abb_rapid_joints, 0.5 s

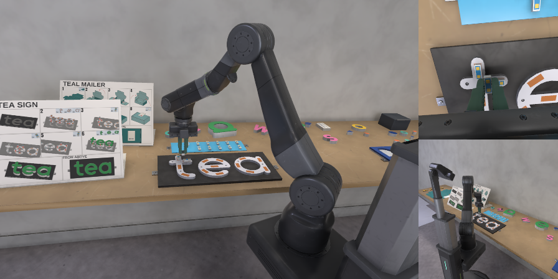R joints -30 42 79 0 59 45, 558 206 66, 0 -1 -100, -26 -97 1, 11. Torso joints 439. Base. Camera -324 547 586, 80 -42 -44, -43 -90 6
MoveAbsJ [-29.5,42.4,79.1,-0.4,58.6,44.7], vmax, fine, tool0;
g_MoveTo 10.6;
Set_torso [439.4];
Set_base [0.0,0.0,0.0];

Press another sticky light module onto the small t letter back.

MoveAbsJ [-35.2,39.4,84.7,0.0,56.2,50.2], vmax, fine, tool0;
g_MoveTo 0.4;
Set_base [0.0,-0.1,0.0];
